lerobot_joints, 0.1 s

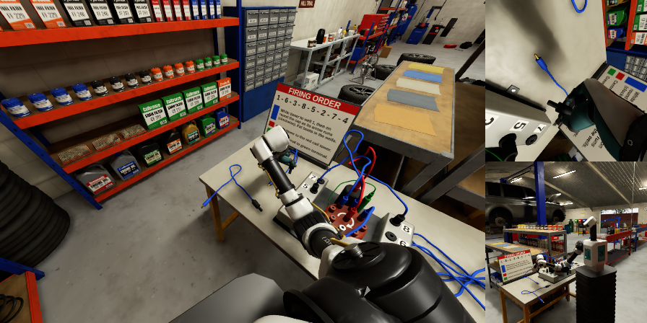R joints 23 27 95 -6 -103 -33, 428 -508 125, -41 -66 -62, 84 -2 -54, 7, tips 15 32 123, 16 62 125, 7 45 63, -10 42 56, -22 41 51. Torso joints 365. Base. Head -30 42. Camera 77 -47 652, 62 -37 -69, -50 -87 1
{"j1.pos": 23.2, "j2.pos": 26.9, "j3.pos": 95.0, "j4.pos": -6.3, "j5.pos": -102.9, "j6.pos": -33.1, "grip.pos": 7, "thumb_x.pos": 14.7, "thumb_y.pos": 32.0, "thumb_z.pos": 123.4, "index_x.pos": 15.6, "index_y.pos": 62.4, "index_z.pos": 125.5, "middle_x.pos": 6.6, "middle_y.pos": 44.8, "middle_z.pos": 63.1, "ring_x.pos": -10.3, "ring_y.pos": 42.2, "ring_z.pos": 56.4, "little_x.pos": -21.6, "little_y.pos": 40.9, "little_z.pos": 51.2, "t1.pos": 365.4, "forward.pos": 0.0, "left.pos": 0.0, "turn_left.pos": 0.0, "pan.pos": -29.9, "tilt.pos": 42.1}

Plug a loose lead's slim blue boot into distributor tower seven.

{"j1.pos": 21.0, "j2.pos": 26.0, "j3.pos": 95.0, "j4.pos": -16.3, "j5.pos": -100.5, "j6.pos": -29.9, "grip.pos": 0, "thumb_x.pos": 21.1, "thumb_y.pos": 72.4, "thumb_z.pos": 101.4, "index_x.pos": 24.4, "index_y.pos": 20.1, "index_z.pos": 100.2, "middle_x.pos": 6.5, "middle_y.pos": 44.8, "middle_z.pos": 63.0, "ring_x.pos": -10.5, "ring_y.pos": 42.4, "ring_z.pos": 56.2, "little_x.pos": -21.2, "little_y.pos": 40.9, "little_z.pos": 51.1, "t1.pos": 365.4, "forward.pos": 0.2, "left.pos": 0.1, "turn_left.pos": 0.0, "pan.pos": -29.9, "tilt.pos": 42.1}
